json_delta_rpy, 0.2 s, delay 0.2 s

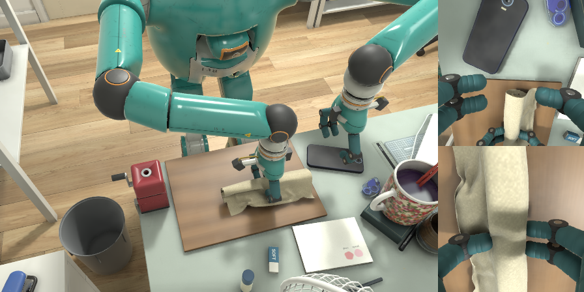R 519 -1 25, -3 0 -100, -100 -2 3, 28, tips 0 -25 130, 12 20 131, -12 20 131. L 509 164 116, 0 0 -100, 100 1 0, 46, tips 0 32 130, 12 -31 130, -12 -31 130. Base. Camera 931 -219 767, -59 15 -79, 25 97 0

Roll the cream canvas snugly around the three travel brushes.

{"right": {"position": {"x": -18.3, "y": -6.8, "z": 14.0}, "rotation": {"roll": -0.3, "pitch": 10.7, "yaw": -0.1}, "grip": 0.10}}
